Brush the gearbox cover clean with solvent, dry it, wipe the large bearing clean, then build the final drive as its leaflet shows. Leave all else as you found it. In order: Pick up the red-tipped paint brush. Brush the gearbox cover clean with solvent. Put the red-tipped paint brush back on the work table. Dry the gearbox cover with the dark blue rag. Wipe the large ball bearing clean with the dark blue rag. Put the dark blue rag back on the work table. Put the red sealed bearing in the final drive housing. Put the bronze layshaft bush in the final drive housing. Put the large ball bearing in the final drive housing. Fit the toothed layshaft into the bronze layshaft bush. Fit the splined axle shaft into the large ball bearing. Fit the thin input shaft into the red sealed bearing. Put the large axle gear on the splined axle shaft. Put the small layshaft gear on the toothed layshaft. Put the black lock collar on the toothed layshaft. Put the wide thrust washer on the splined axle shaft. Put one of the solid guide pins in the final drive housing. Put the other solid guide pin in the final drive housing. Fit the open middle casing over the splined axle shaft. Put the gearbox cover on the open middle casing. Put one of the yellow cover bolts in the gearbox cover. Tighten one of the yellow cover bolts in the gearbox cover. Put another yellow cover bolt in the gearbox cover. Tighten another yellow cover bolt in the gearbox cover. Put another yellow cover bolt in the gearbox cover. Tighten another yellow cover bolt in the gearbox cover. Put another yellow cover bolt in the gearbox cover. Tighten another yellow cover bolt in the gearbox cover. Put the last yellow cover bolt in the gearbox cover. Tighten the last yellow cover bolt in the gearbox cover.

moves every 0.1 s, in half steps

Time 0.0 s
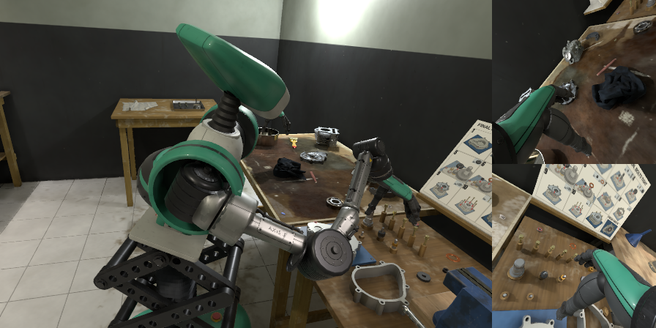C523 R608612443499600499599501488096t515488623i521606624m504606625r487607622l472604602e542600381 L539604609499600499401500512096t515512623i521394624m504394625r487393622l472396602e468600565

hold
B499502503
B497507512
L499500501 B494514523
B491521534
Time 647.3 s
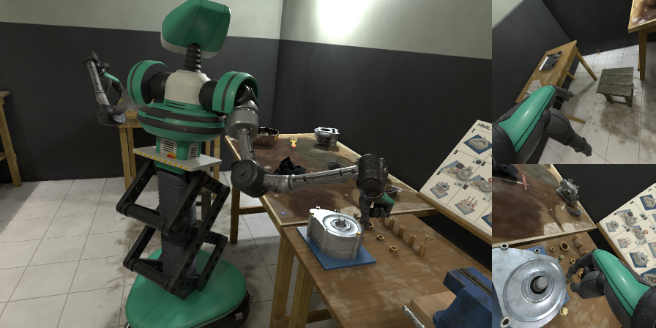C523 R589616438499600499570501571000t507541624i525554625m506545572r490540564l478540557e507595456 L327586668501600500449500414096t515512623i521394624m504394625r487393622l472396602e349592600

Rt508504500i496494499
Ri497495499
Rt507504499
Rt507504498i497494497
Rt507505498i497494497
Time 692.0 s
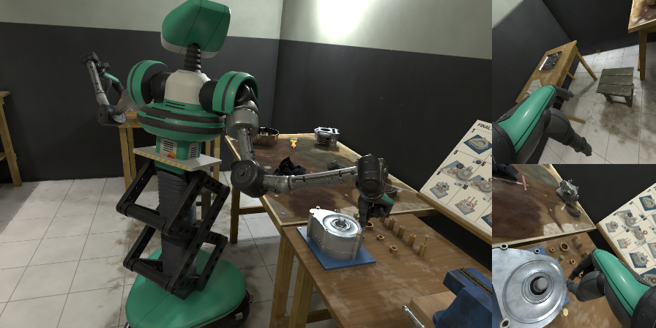C523 R589616438500600500570500571000t516539623i517554625m507544569r490540561l479540555e506595456 L327586668501600500449500414096t515512623i521394624m504394625r487393622l472396602e349592600

Rm500500497r500501497l500500498
Rt500505499i501493497m500500497l500500498
Rm500500497r500501498l500501498
Rm500500497r500501498l500501498
hold
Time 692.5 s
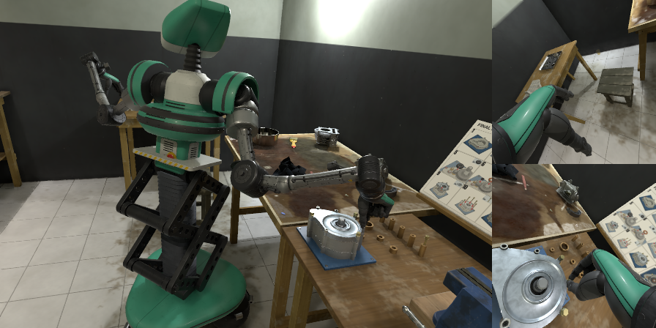C523 R589617438499600500570500571000t515539623i517554625m507544565r490541557l479540552e506595456 L327586668501600500449500414096t515512623i521394624m504394625r487393622l472396602e349592600

Rm500501498r500501499l500501499
Rr500501499
Rr500501499l500501499
Rr500501499
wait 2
Rt501506498i501494498m500500501r500500501l500500501
Rt500497500i501503500m500500502r500499502
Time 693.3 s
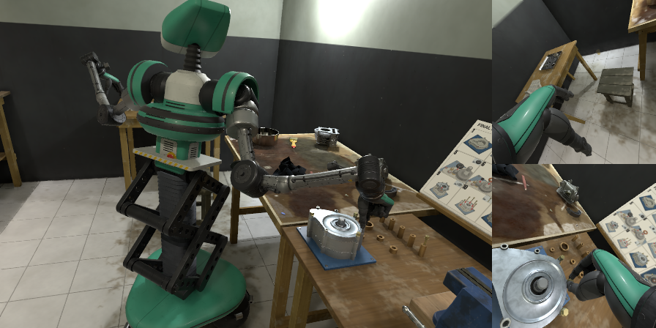C523 R589617438499600500570500571000t515538624i517556625m507545563r490543556l478542551e506595456 L327586668501600500449500414096t515512623i521394624m504394625r487393622l472396602e349592600

Rt499496500i501504500m500500503r500499503l500499502
Rt496498500i503502500l501499502
Rt493501500i506498500m500500502r500500502l501499502
Rt492504500i507495500m500500502
Rt494505500i505494499r500500501l500500501
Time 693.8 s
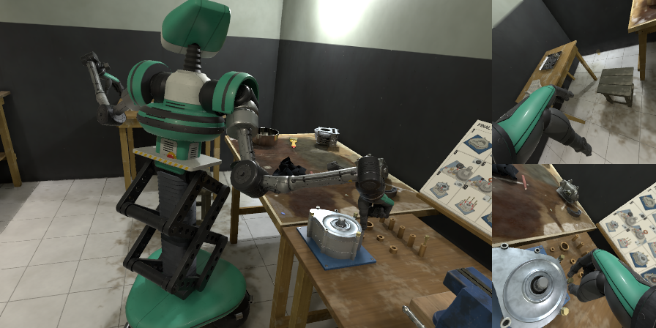C523 R589617438499600500570500571000t508536624i523557626m507545567r490542559l479540554e506595456 L327586668501600500449500414096t515512623i521394624m504394625r487393622l472396602e349592600

Rt500506500i501494499r500500501l500500501
Rt505508499i497492498m500500501
Rt509509498i495491497r500499501
Rt510506499i496493498l500500501
Rm500500501r500500501
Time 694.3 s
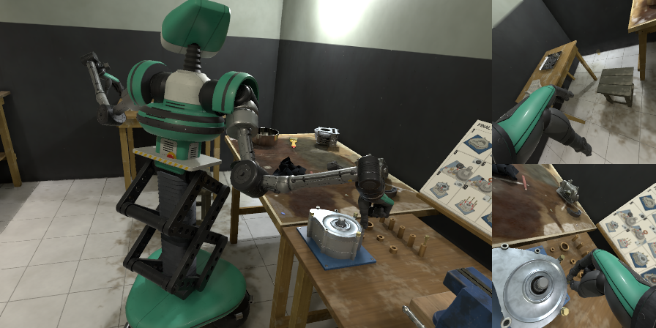C523 R589617438499600500570500571000t509543623i522550625m507545568r490541561l479540555e506595456 L327586668501600500449500414096t515512623i521394624m504394625r487393622l472396602e349592600

Rt508504499
Ri498496498
Rt505507497
Ri497495497
Rt505509496
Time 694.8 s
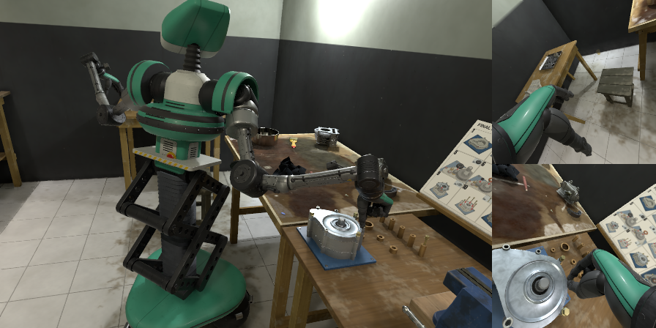C523 R588616439499600500570500571000t515540624i520551625m507545569r490542561l479540555e506595456 L327586668501600499449500414096t515512623i521394624m504394625r487393622l472396602e349592600

hold
hold
Rt500499499i498503500
Rt500497499i498505500
Rt500496499i498505500
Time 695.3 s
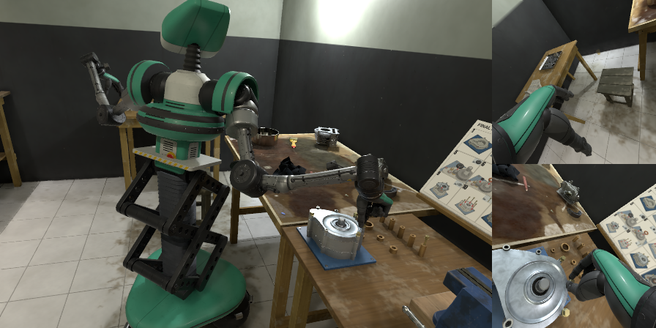C523 R588617439499600500570500571000t517536624i516557625m507545569r490542561l479540555e506595457 L327586668501600499449500414096t515512623i521394624m504394625r487393622l472396602e349592600

Rt497497500i501502500
Rt493500500i506499500
Rt491503500i509496500
Rt491506500i508494500
Rt496506500i503494499
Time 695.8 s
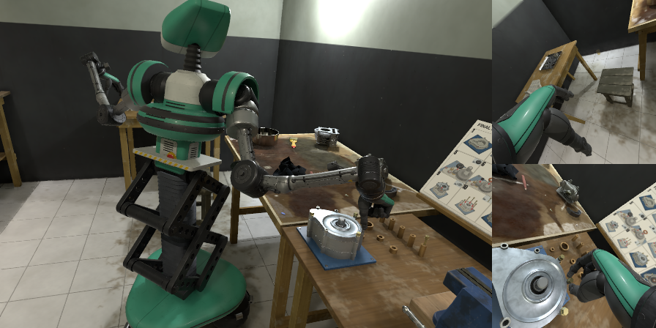C523 R589617438499600500570500571000t508537623i525556626m507545569r490542561l479540555e506595456 L327586668501600500449500414096t515512623i521394624m504394625r487393622l472396602e349592600

Rt502507499i498493498
Rt508509499i496491498m500499501
R500498500t509509498i496490497
Rt509506499i496493498
hold
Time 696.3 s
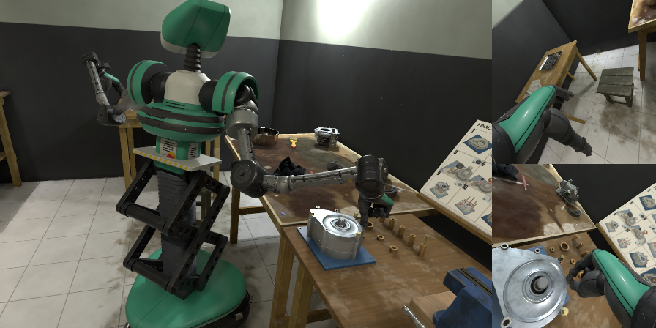C523 R589617438499600500570500571000t510542623i522550625m507544570r490542561l479540555e506595456 L327586668501600500449500414096t515512623i521394624m504394625r487393622l472396602e349592600

Rt507504499i498496498
Rt506506498
Rt503506498i498496498
Rt503506497i498496498
hold
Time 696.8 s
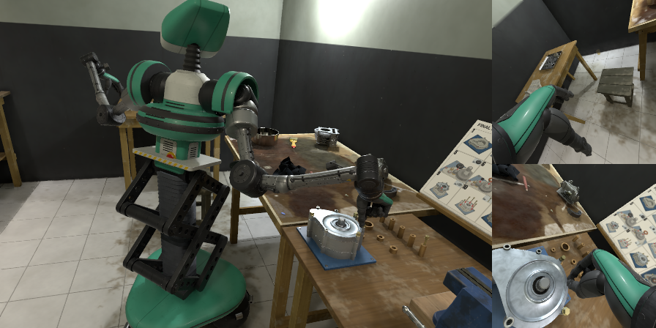C523 R588616439499600500570500571000t516542624i519550625m507544570r490542561l479540556e506595457 L327586668501600500449500414096t515512623i521394624m504394625r487393622l472396602e349592600

Rt502506497
Ri499496498
Rt498496500i499507501
Rt498494500i500509501
Rt498495500
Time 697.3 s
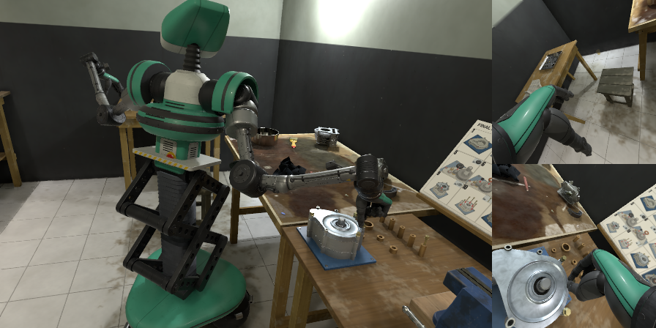C523 R588616439499600500570501572000t515537623i519551624m507544570r490542561l479540556e506595457 L327587668501600499449500414096t515512623i521394624m504394625r487393622l472396602e349592600

Rt496498500i503507501
Rt493502500i506500500
Rt492505500i507496500
Rt495505500i504495500
Rt501506499i500494499
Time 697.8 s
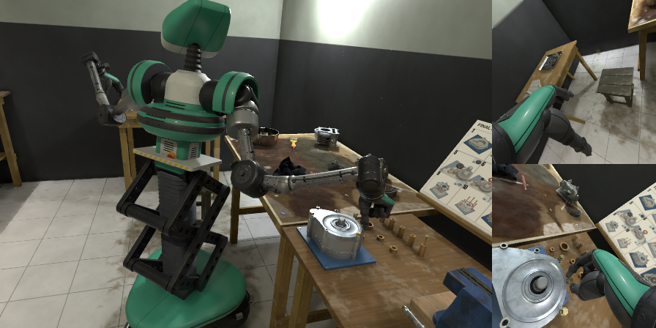C523 R589617438499600500570500571000t506538624i526555625m507544570r490542561l479540556e507595456 L327586668501600500449500414096t515512623i521394624m504394625r487393622l472396602e349592600

Rt506508499i496492498
Rt509509498i495490497
Rt509506499i495493498
Ri497493498
Ri498493498
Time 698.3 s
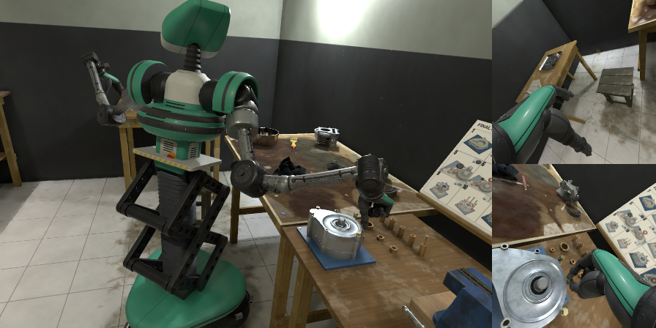C523 R589616438499600500570500571000t508540624i522554626m507544570r490542561l479540556e506595456 L327586668501600500449500414096t515512623i521394624m504394625r487393622l472396602e349592600

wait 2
Rt509507499
Ri498493497
hold
Rt509507498
Rt506508498i499491497
Rt502504499i501496498
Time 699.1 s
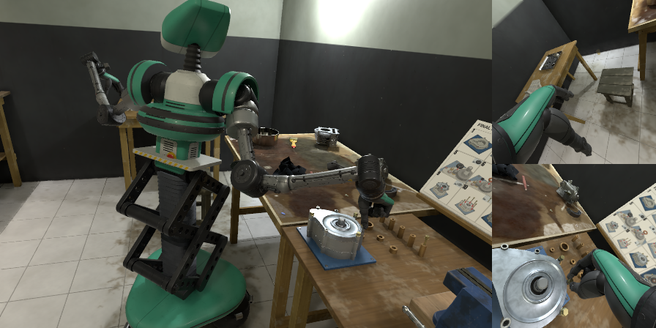C523 R589616438499600500570500571000t508540624i521555626m507544570r490542561l479540556e506595456 L327586668501600500449500414096t515512623i521394624m504394625r487393622l472396602e349592600

Rt499499500i504500499
Rt499498500i503501499
Rt501496500i500502500
Rt504496500i496503500
R500500500t507496500i494503500
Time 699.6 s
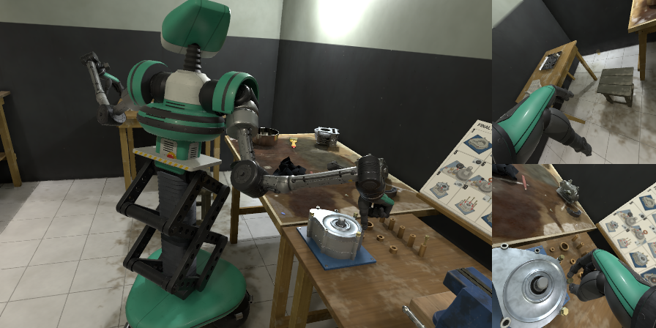C523 R589617438499600500570500571000t509536624i522558625m507544570r490542561l479540556e506595456 L327586668501600500449500414096t515512623i521394624m504394625r487393622l472396602e349592600

Rt501500500i499500500
Rt500500501i499500500m500500501r500500501
Rt503499500i497501500m499499504r500500502l500500502
Ri495501500
R500496500t503497500i495503500r499500502
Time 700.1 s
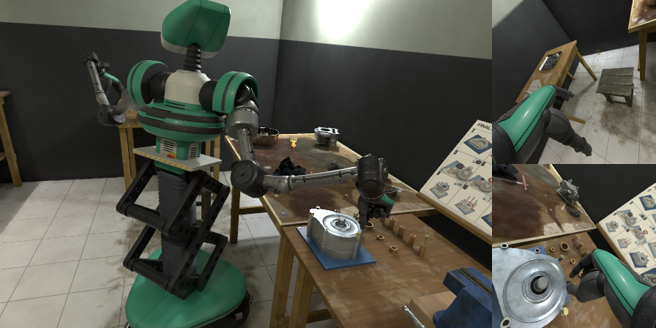C523 R589617438499600500570500571003t514534624i516560626m506543574r490542563l478540557e506595456 L327586668501600500449500414096t515512623i521394624m504394625r487393622l472396602e349592600

R506482500t502496500i497505499m500500501l500500502
R517468501500502500500t501496500i499504499r500500502
R550470498500510500500r500499501l500499501
R582484498500516500500i500501500r500499501
R603500498500524500500i500500501
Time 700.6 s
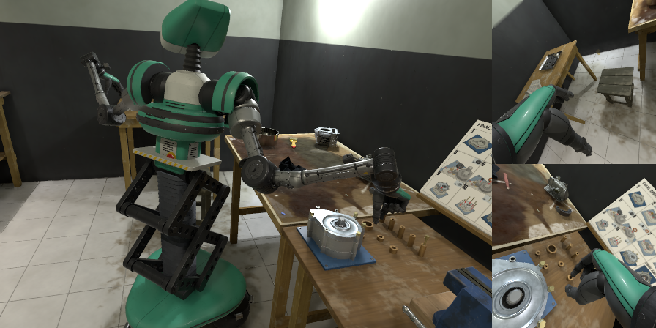C523 R601611438499600500576500565009t515530624i515564625m506544574r490541565l478539559e514591455 L327586668501600500449500414096t515512623i521394624m504394625r487393622l472396602e349592600

R611510497500530500500r500499501l501499501
R612516498499532499500
R609518498499532499500
R601518498499528499500
R589518497499522499500
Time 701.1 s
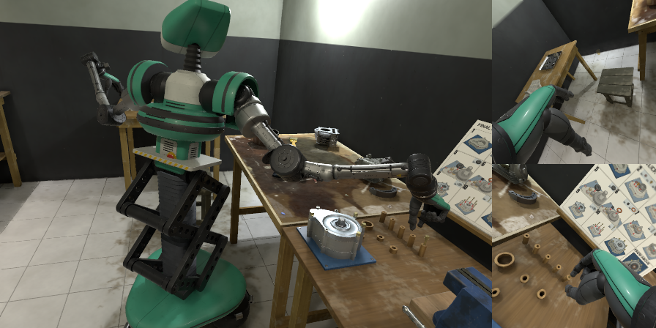C523 R629616437498600501590501543009t515530624i515564626m506544574r490540566l479539560e534582459 L327586668501600500449500414096t515512623i521394624m504394625r487393622l472396602e349592600

R567518499496514498500
R544516498
R520510498
hold
hold
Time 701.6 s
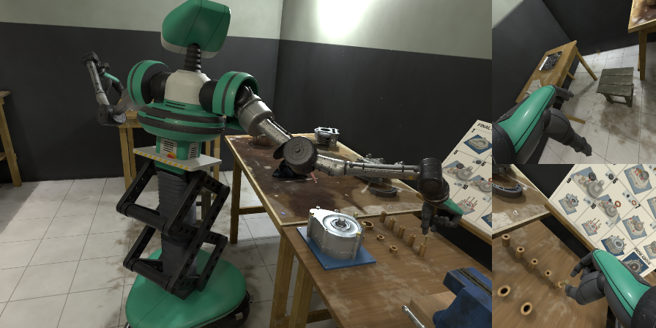C523 R636619437499600499592501540009t515530624i515564626m506544574r490540566l479539560e542577463 L327586668501600500449500414096t515512623i521394624m504394625r487393622l472396602e349592600

hold
R503512500501500499500
R504526499
R504528499
R503524500
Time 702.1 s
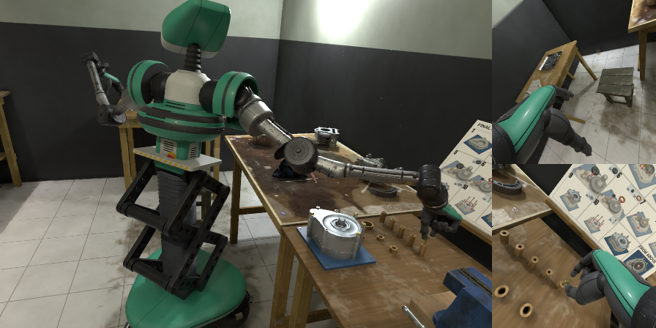C523 R637623437499600500592501540009t515530624i515564626m506544574r490540566l479539560e543577464 L327586668501600500449500414096t515512623i521394624m504394625r487393622l472396602e349592600

R500514500
hold
hold
Rt499502501i500496500
Rt500504501i501494500
Rt500505500i501494500
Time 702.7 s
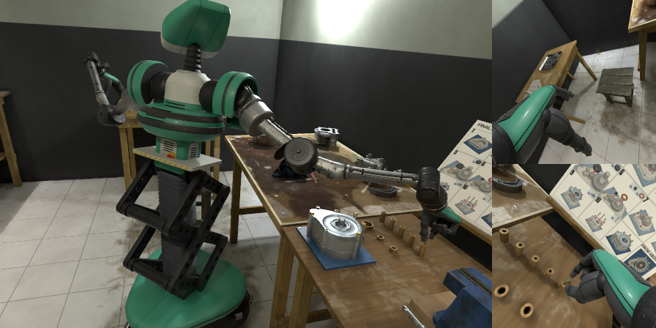C523 R637624437500600500592501540006t515531625i516560626m506544574r490540566l479539560e543578464 L327586668501600500449500414096t515512623i521394624m504394625r487393622l472396602e349592600

Rt500506500i501493500
Rt500506500i500494500
Rt500503499i500496499
Rt501507497i501492496m500500499r500500498l500501499
Rt501511496i502489495m500500497r500500497l501500497
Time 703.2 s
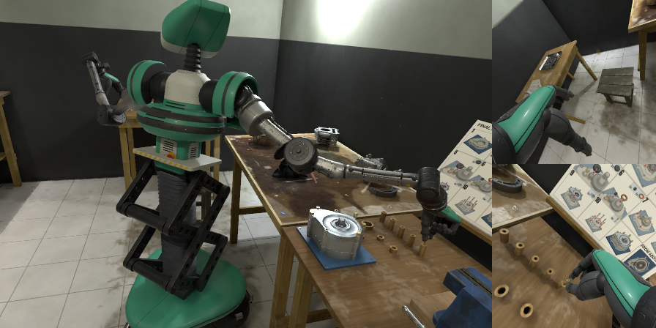C523 R637624437500600500592501540000t515534625i516556626m506544574r490540566l479539560e543578464 L327586668501600500449500414096t515512623i521394624m504394625r487393622l472396602e349592600

Rt501512496i502489496l501500497
Rt502513496i502489496m500500497r500500497l501500497
Rt502512496m500500497r500500497l501500497
Rm500500497r500500497
Rm500500497r500500497l500500498
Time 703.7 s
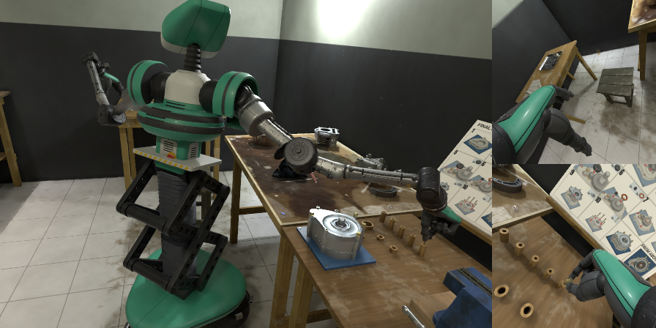C523 R637624437500600500592500540000t515536624i516555626m506544569r490540561l479539555e543578464 L327586668501600500449500414096t515512623i521394624m504394625r487393622l472396602e349592600

R500496500
R500472500m500500497r500501497l500501498
R497446500
R489424502m500500497l500501498
R477412507
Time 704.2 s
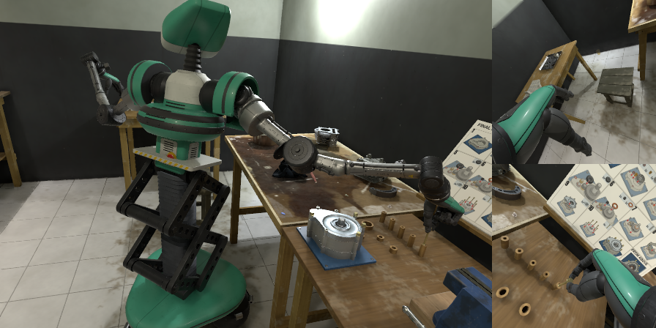C523 R636615437500600500592500540000t515535624i516555625m506544565r490540558l479540552e542576462 L327586668501600500449500414096t515512623i521394624m504394625r487393622l472396602e349592600

R455404516m500501498r500501499l500501499e456510472
R432406524500500500500e441520467
R408430530499500499500
R391458537m500500499r499501499l500501499
R381484541501500499500
